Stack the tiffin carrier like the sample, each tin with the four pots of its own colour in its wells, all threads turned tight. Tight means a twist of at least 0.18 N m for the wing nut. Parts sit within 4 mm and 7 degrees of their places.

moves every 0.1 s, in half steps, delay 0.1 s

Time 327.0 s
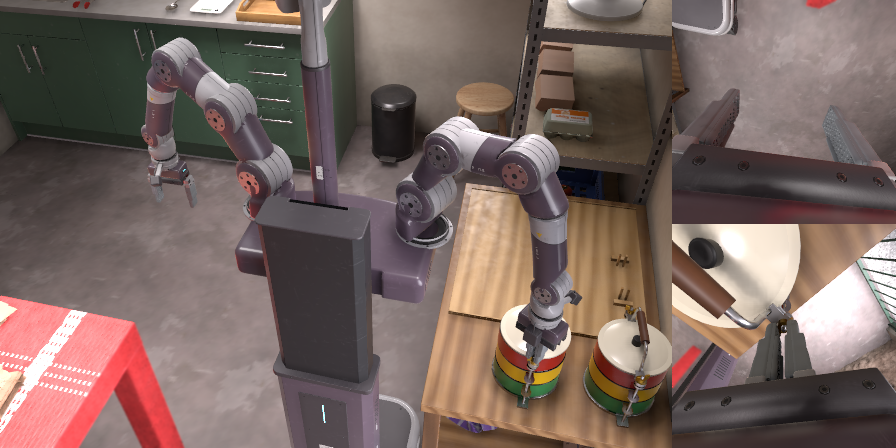C542 R596807469500600500576499435010e579684485 L374790598500600500404500527094e403674578

R502500502500380502500
R502500500500382500500
R500500500500382500500
R500500500498380500500
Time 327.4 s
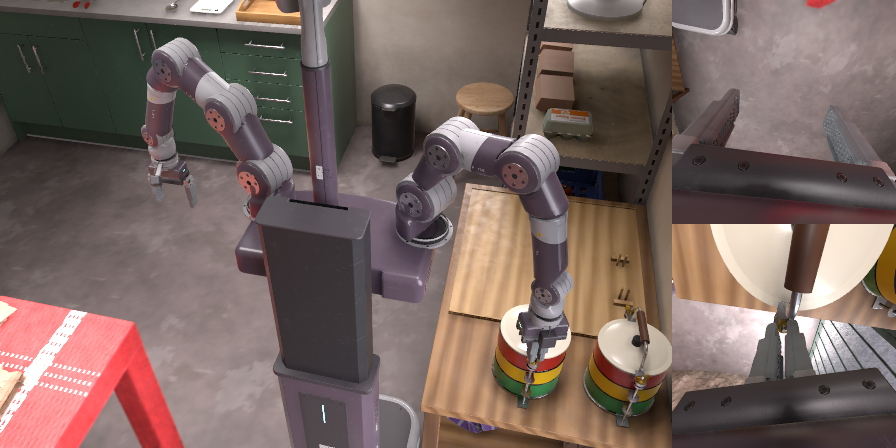C542 R596807469500600500596500529010e579684485 L374790598500600500404500527094e403674578

R500498502498380500500
R500500502498380502500
R500506502498380502500
R502512500500388502500
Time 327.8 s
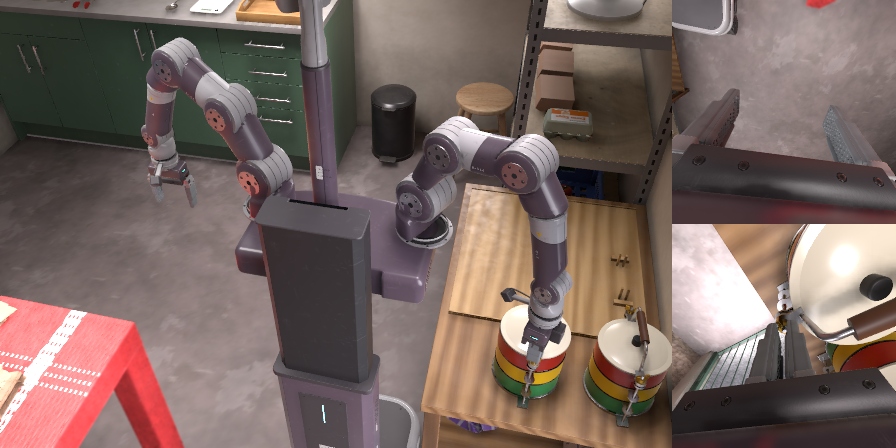C542 R596807469500600500547500588010e579684485 L374790598500600500404500527094e403674578

R502510500500430500500
R502504500500476500500
hold
hold
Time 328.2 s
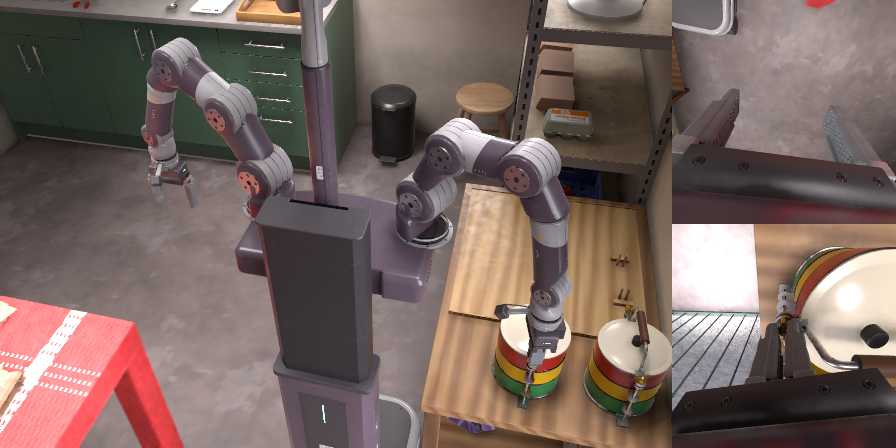C542 R596809469500600500506500600010e580686484 L374790598500600500404500527094e403674578

R500502502500542500500
R500506502500580500503
R500506500500592500503
R502502500500590500495
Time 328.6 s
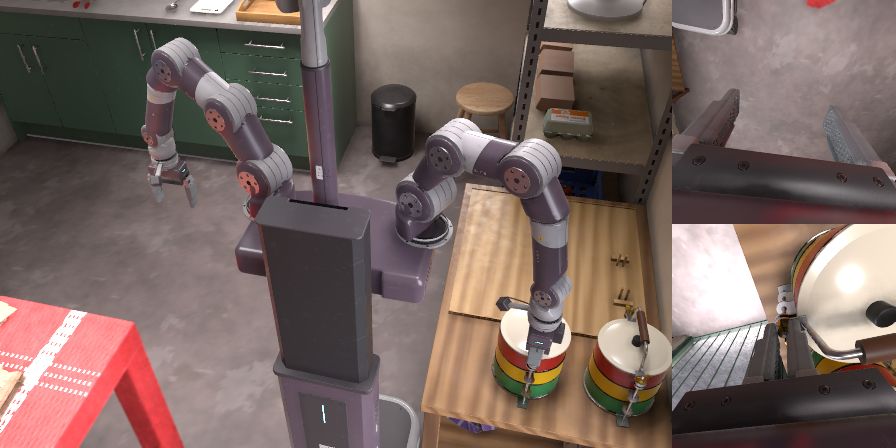C542 R596810469500600500542500591013e580686484 L374790598500600500404500527094e403674578

R502500500500588498500
R502500500500586498497
R502500500500588500500
R500500500500584500500
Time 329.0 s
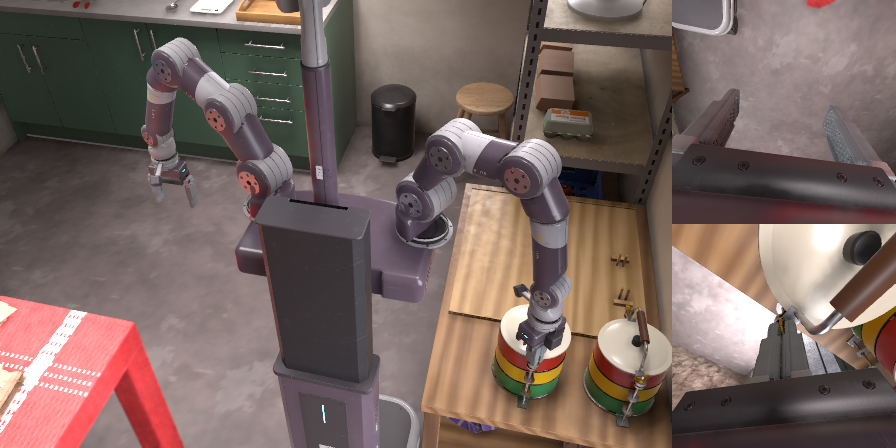C542 R596810469500600500589500545005e580686484 L374790598500600500404500527094e403674578

R500500500500572500500
R500500502500558500500
R500500502500552500500
R500500502500550498500
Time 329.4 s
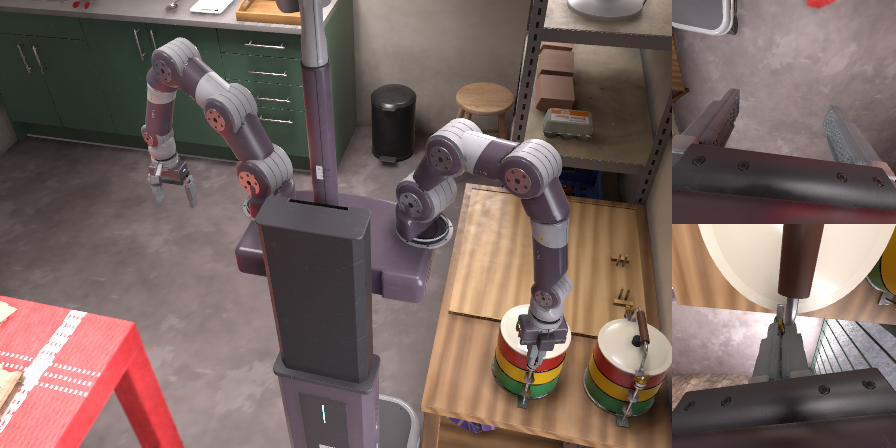C542 R596810469500600500600500496005e580686484 L374790598500600500404500527094e403674578

R500500502500550498500
R500500502502550500500
R500500502502550500500
R500500502500550500500
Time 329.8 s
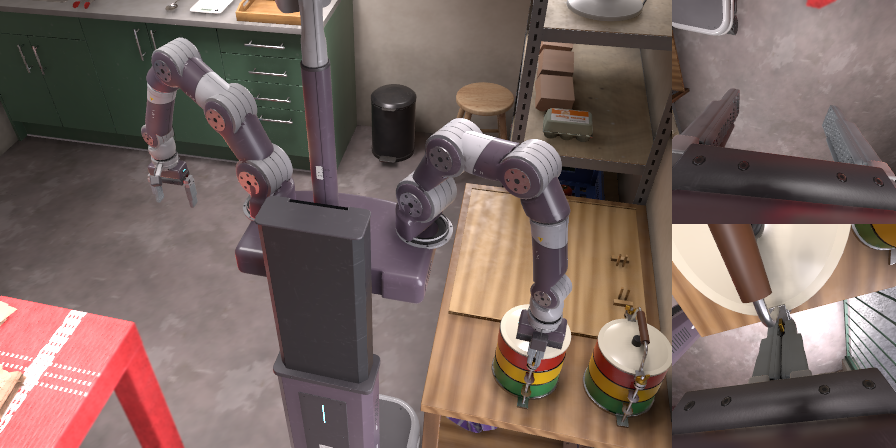C542 R596810469500600500592500460005e580686484 L374790598500600500404500527094e403674578

R500500502500548500500
R500500502500550500500
R500500500500550500500
R500500500500550500500
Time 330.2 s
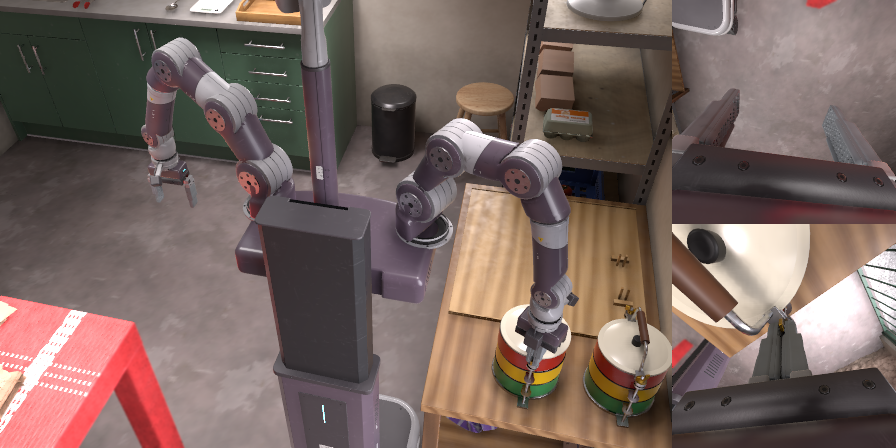C542 R596810469500600500571500429005e580686484 L374790598500600500404500527094e403674578

R500500500500550500500
R500500502500550500500
R502500502500550500500
R502500500500548498500
